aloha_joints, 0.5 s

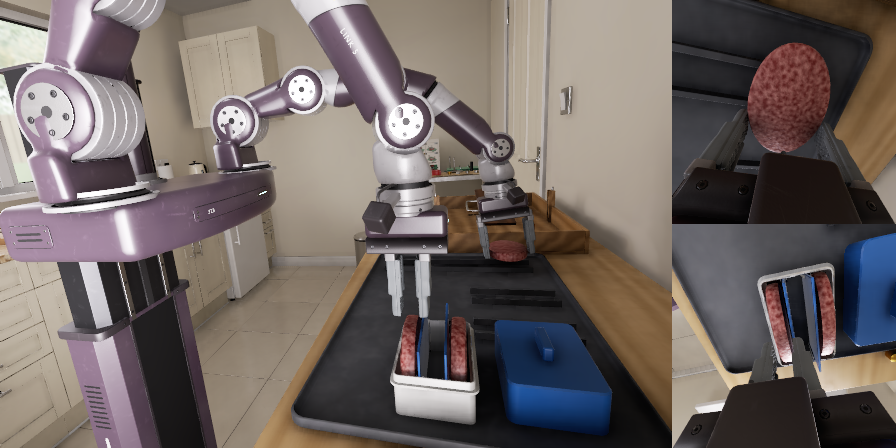R joints -11 25 41 87 -3 27 -74, 439 -123 119, 0 -2 -100, 100 -5 0, 22. L joints 10 73 4 55 4 41 77, 621 276 60, 12 -3 -99, 99 0 12, 79. Torso joints 828. Base. Camera 477 -554 330, -28 94 -22, 96 26 -10
[0.173, 1.275, 0.073, 0.957, 0.078, 0.718, 1.336, 0.84, -0.184, 0.441, 0.712, 1.512, -0.048, 0.480, -1.299, 0.23, 0.828, 0.000, 0.000, 0.000]

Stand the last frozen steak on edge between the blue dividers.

[0.197, 1.118, 0.119, 1.105, 0.360, 0.713, 1.382, 0.73, -0.165, 0.426, 0.653, 1.475, 0.227, 0.599, -1.418, 0.43, 0.828, 0.000, 0.000, 0.000]
